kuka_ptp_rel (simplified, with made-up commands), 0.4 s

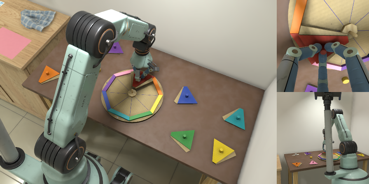R joints 4 23 101 0 53 -132, 439 -38 57, -13 -1 -99, -61 79 8, 8, tips 0 -11 146, 11 6 146, -11 6 146. Torso joints 187. Base. Camera -188 -351 1025, 48 24 -84, 45 -89 0

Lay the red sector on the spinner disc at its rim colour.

PTP_REL {A1 0.63, A2 1.20, A3 -0.40, A4 1.79, A5 -0.17, A6 -0.58}
GRIP(0.0)
SET_thumb({thumb_x 0.0, thumb_y -2.5, thumb_z 0.6})
SET_index({index_x 3.5, index_y 1.3, index_z 1.9})
SET_middle({middle_x -3.4, middle_y 2.5, middle_z 2.0})
